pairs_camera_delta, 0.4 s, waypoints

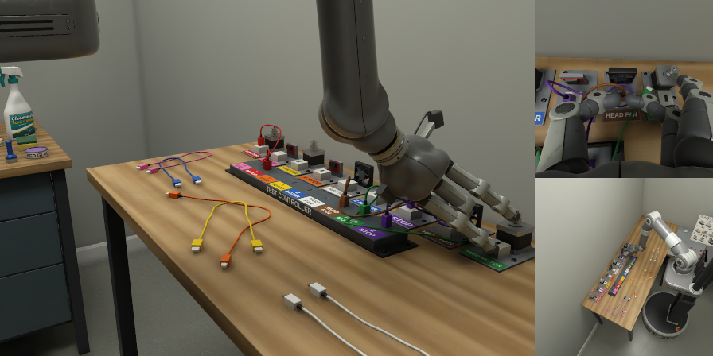R 308 56 874, 68 55 49, 45 21 -87, 5, tips 0 -16 159, 30 95 176, 0 12 161, -30 95 176. Base. Camera 378, -1 -95 -31

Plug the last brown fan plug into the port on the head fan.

position x=+2 y=+13 z=+3 rotation rx=+2.0 ry=+1.0 rz=-3.2 grip=-5 thumb thumb_x=+0 thumb_y=+28 thumb_z=-21 index index_x=+0 index_y=+0 index_z=+0 middle middle_x=+0 middle_y=-40 middle_z=-35 ring ring_x=+0 ring_y=+0 ring_z=+0 | base forward=+0 left=+0 turn_left=+0.0
